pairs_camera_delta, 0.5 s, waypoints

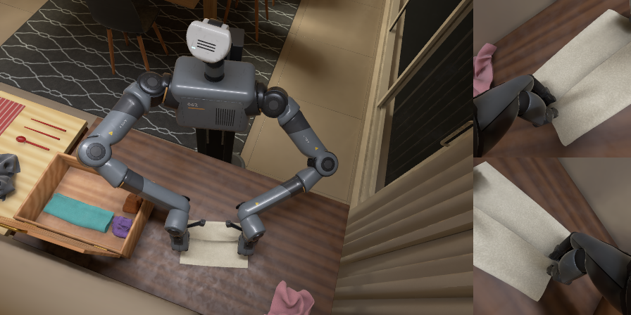R -210 323 1219, -5 -5 100, -9 99 5, 0, tips 16 43 121, 24 54 124, 6 55 124, -13 49 121. L 25 341 1232, -3 -5 100, 11 -99 -5, 0, tips 17 -42 122, 24 -57 125, 6 -56 125, -13 -49 121. Base. Camera 2074, 8 -45 -89

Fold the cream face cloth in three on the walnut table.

R: position x=+0 y=-8 z=+4 grip=+5 thumb thumb_x=+1 thumb_y=-10 thumb_z=+2 index index_x=+1 index_y=+6 index_z=+0 middle middle_x=+0 middle_y=+6 middle_z=+0 ring ring_x=-1 ring_y=+10 ring_z=+0 | L: position x=+1 y=-7 z=+2 grip=+4 thumb thumb_x=+0 thumb_y=+8 thumb_z=+1 index index_x=+0 index_y=-4 index_z=-1 middle middle_x=+0 middle_y=-5 middle_z=-1 ring ring_x=-1 ring_y=-13 ring_z=+0 | base forward=+0 left=+0 turn_left=+0.0
